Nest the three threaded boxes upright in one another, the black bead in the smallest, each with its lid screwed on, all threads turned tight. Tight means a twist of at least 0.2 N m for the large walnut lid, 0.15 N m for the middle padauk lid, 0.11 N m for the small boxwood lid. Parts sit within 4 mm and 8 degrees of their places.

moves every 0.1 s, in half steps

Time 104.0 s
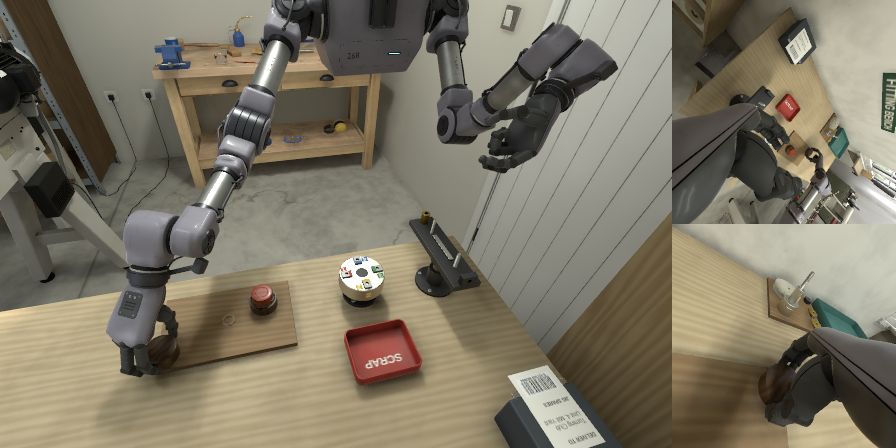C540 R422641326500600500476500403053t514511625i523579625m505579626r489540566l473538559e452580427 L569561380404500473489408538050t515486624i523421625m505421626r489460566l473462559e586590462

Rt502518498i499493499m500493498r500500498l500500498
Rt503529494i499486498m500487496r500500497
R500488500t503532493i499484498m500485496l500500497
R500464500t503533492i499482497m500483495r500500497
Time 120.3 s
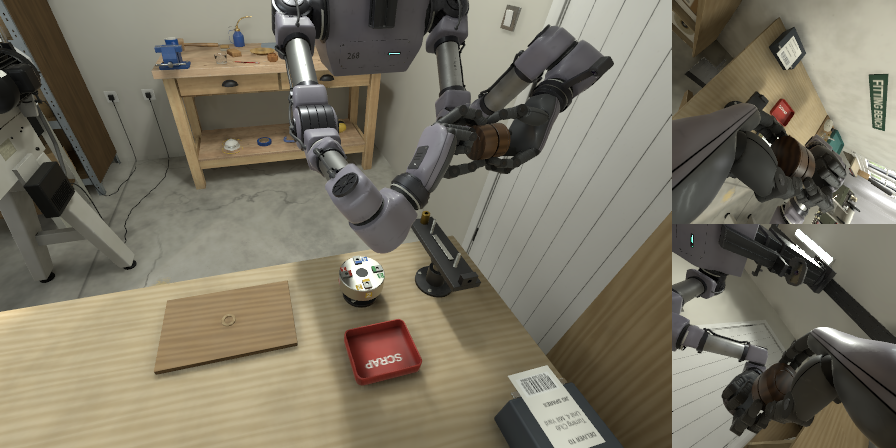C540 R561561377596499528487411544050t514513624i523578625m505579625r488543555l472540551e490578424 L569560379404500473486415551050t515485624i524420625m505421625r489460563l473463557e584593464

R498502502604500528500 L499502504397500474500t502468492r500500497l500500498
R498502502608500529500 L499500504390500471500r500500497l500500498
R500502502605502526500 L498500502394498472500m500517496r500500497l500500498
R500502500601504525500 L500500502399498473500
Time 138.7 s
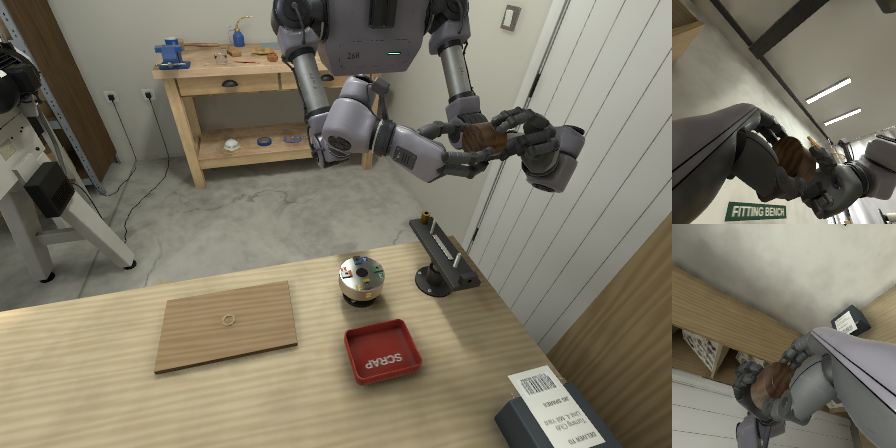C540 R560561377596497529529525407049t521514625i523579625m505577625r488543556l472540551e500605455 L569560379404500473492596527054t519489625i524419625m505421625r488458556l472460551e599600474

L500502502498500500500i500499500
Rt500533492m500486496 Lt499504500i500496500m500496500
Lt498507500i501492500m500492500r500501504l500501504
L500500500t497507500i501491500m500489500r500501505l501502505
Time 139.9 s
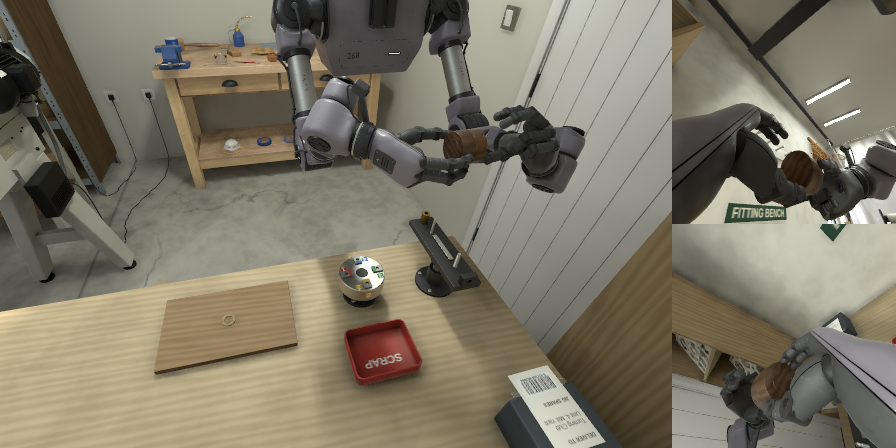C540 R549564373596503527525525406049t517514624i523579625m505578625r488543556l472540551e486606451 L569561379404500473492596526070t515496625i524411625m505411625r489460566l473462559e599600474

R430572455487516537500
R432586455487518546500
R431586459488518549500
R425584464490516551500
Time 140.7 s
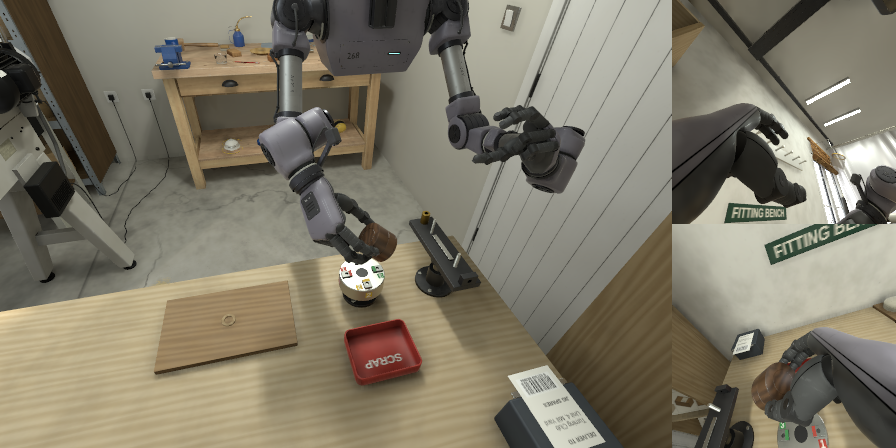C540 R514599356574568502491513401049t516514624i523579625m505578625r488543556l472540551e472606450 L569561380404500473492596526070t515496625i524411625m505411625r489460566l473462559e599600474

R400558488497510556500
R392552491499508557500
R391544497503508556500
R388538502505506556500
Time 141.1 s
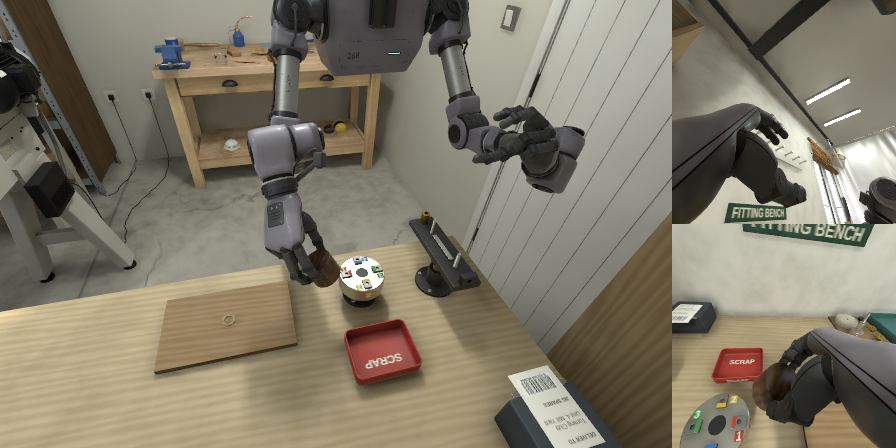C540 R493610354546589498482507402049t514514624i523579625m505579625r488543556l472540551e467606450 L569561380404500473492596526070t515496625i524411625m505411625r489460566l473462559e599600474

R385538507506506558500
R398544508506504552500
R422556508506504540500
R450562506503502526500
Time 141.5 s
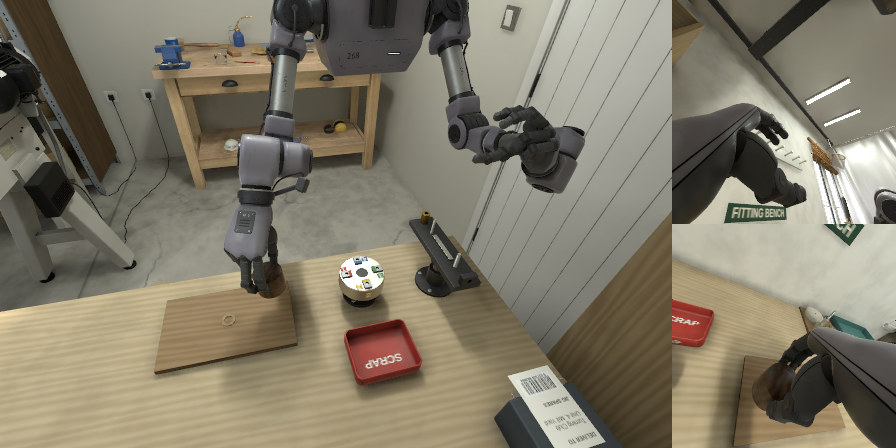C540 R467621355507600500476502403049t514514624i523579625m505579625r488543556l472540551e462607452 L569561379404500473492596526070t515496625i524411625m505411625r489460566l473462559e599600474

R478558504502502512500t504532492m500484495
R496542503
R502520500
R502506500
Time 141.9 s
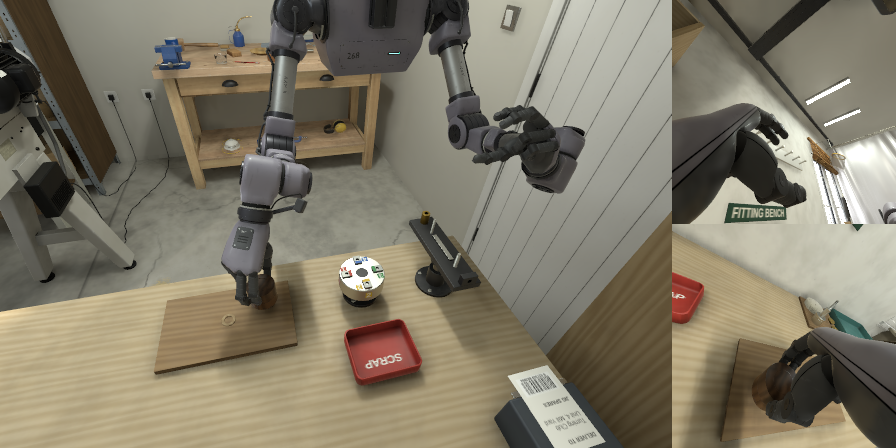C540 R464630355502600502475502403049t515514624i523579625m505579625r488543556l472540551e462608455 L569561380404500473492596526070t515496625i524411625m505411625r489460566l473462559e599600474

hold
hold
hold
R500512500499500504500
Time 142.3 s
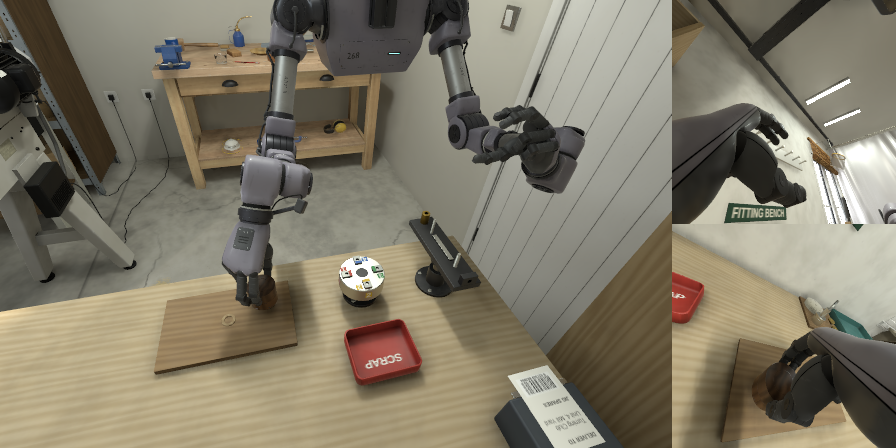C540 R465630355502600501475502403049t515514624i523579625m505579625r488543556l472540551e462609455 L569561380404500473492596526070t515496625i524411625m505411625r489460566l473462559e599600474

R500524500497500507500
R502526502 L500500500
R500518500
R498508498
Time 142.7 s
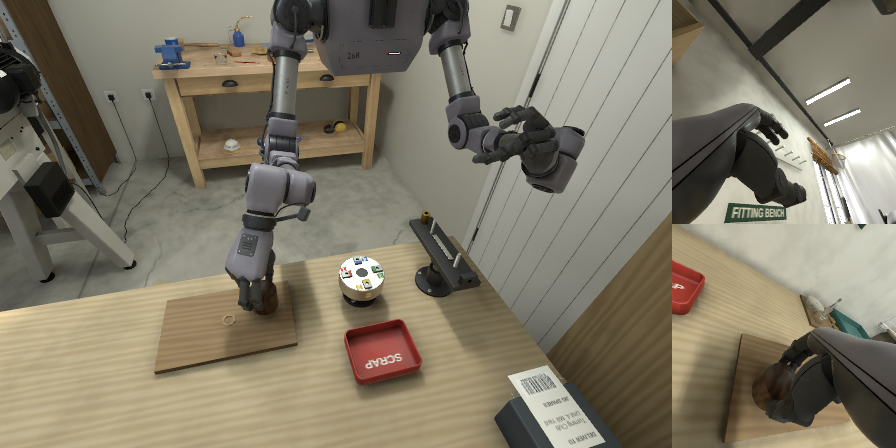C540 R465635355499600500475500403049t515514624i523579625m505578625r488543556l472540551e464610456 L569561380404500473492596526070t515496625i524411625m505411625r489460566l473462559e599600474

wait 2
Rt503525495i499488498m500488497
Rt501509499i500496499m500496499
Rt500499500i500501500m500501500
hold
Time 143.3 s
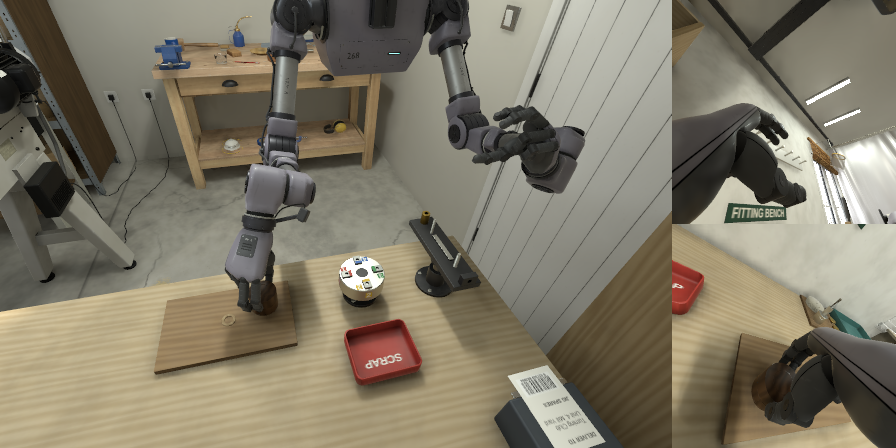C540 R464635355499600500475500403053t515512624i523580625m505579625r488543556l472540551e464610457 L569561379404500473492596526070t515496625i524411625m505411625r489460566l473462559e599600474

R500502500i500501500m500501500
Rt499500500i500501500m500501500
Rt500498500i500503500m500503500
Rt500494499i501506500m500507500r500499503l500499502
Rt500492499i501509500m500509500r500498506l501498505
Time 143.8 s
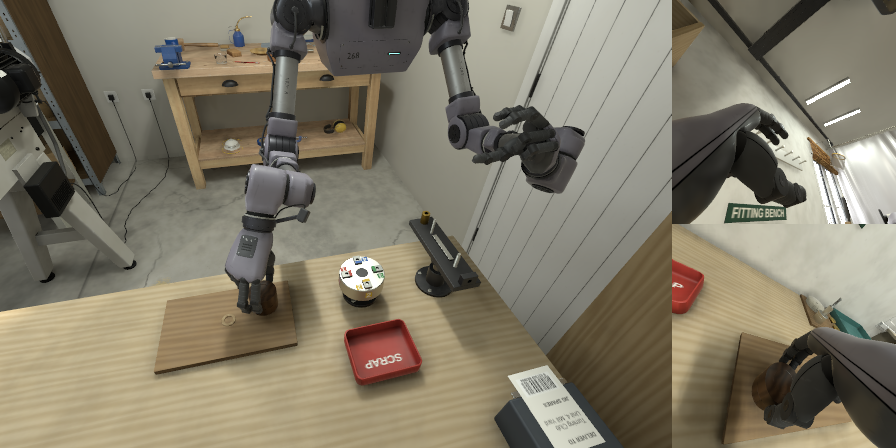C540 R464635355499600500475500403062t515508624i524585625m505585625r488542557l472539552e464610457 L569561379404500473492596526070t515496625i524411625m505411625r489460566l473462559e599600474

Rt500495500i501506500r500497507l501498506
Ri500502500m500502500r500498506l500499505
Rr500499504l500500504
R500496500t500501500r500500503l500500502
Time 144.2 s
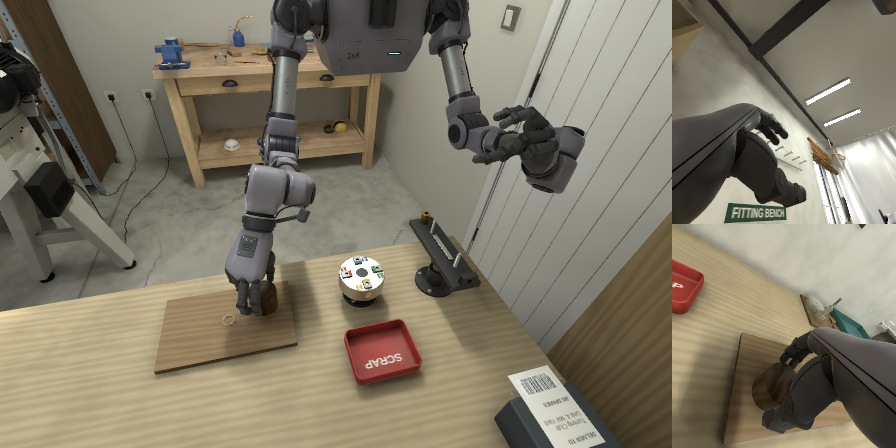C540 R464635355499600500475500403070t515504624i524589625m505589625r489540564l473538558e464610456 L569561379404500473492596526070t515496625i524411625m505411625r489460566l473462559e599600474

R500476500
R500450500
R500424500
R500410500
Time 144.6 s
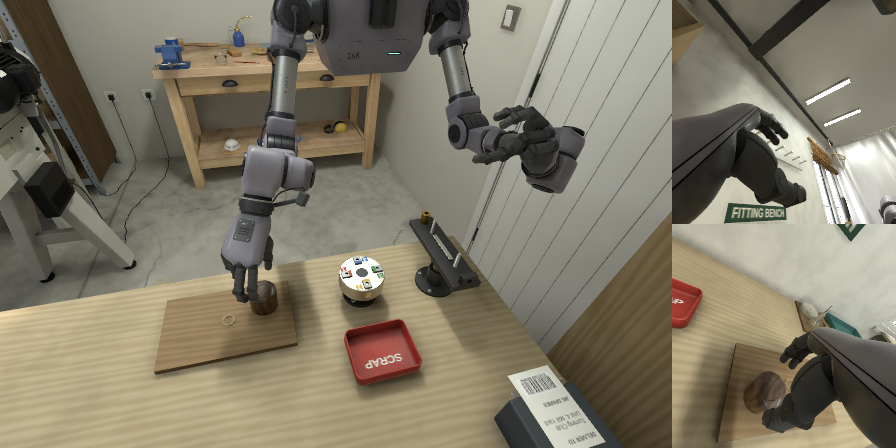C540 R465623355499600500475499403069t515505624i524589625m505589625r489540566l473538559e463608454 L569561379404500473492596526070t515496625i524411625m505411625r489460566l473462559e599600474

R500422498
R500442500
R500470500
R500488500
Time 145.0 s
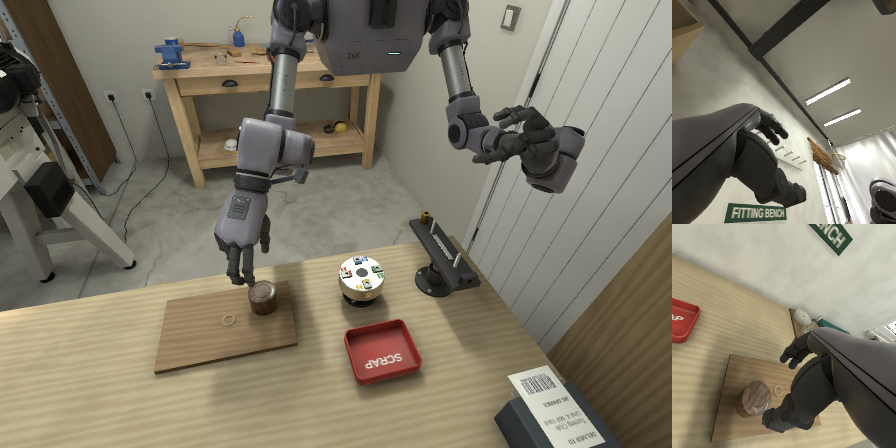C540 R465613355499600500475500403069t515505624i524589625m505589625r489540566l473538559e463605449 L569561379404500473492596526070t515496625i524411625m505411625r489460566l473462559e599600474

hold
hold
hold
hold
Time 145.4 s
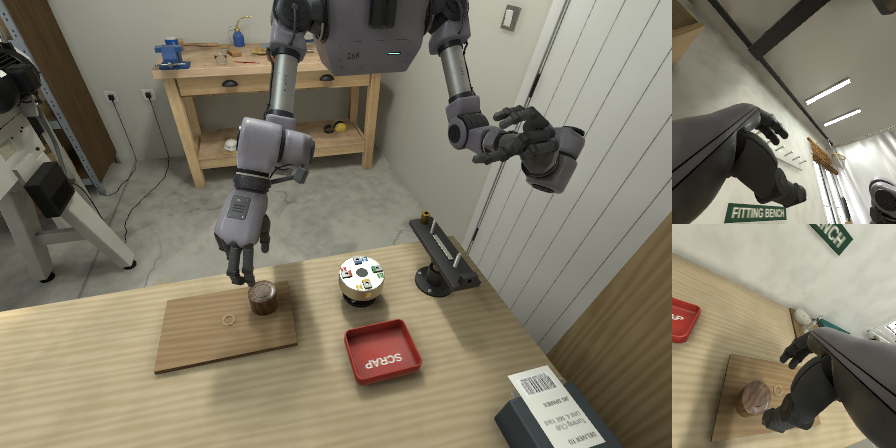C540 R465612355499600500475500403069t515505624i524589625m505589625r489540566l473538559e463605449 L569561379404500473492596526070t515496625i524411625m505411625r489460566l473462559e599600474

hold
hold
hold
hold
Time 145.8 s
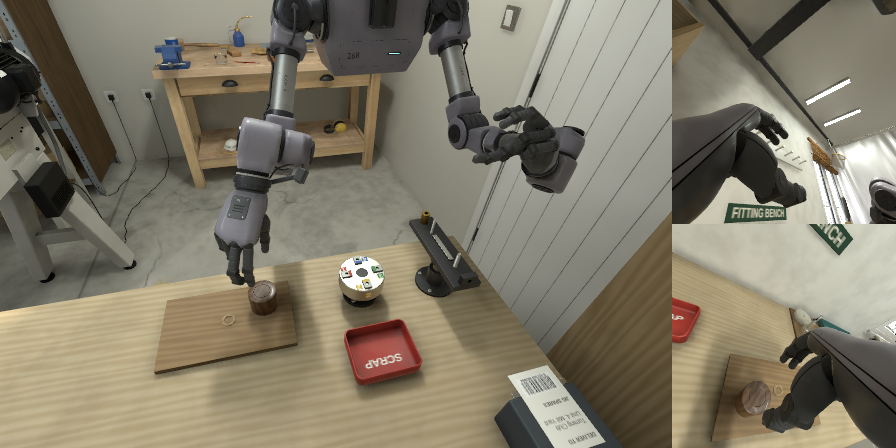C540 R465613355499600500475500403069t515505624i524589625m505589625r489540566l473538559e463605449 L569561379404500473492596526070t515496625i524411625m505411625r489460566l473462559e599600474

done
